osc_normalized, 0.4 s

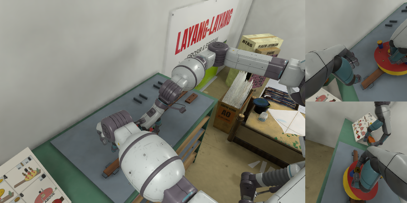R 720 220 953, 0 0 -100, 56 83 0, 9, tips 24 37 133, 27 77 134, 8 55 88. L 833 373 1002, -1 0 -100, -89 45 1, 34, tips 21 -31 153, 34 -85 154, 9 -86 154. Base. Camera 499 808 1677, 27 -73 -63, -92 -39 7

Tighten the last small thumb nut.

[0.000, 0.000, 0.000, 0.000, 0.000, 0.000, 0.84, -0.080, 0.010, -0.002, 0.079, -0.016, 0.000, 0.000, 0.000, 0.000, 0.000, 0.000, 0.000, 0.000, 0.000, 0.000, 0.43, 0.000, 0.000, 0.000, 0.000, 0.000, 0.000, 0.000, 0.000, 0.000, 0.000, 0.000, 0.000]
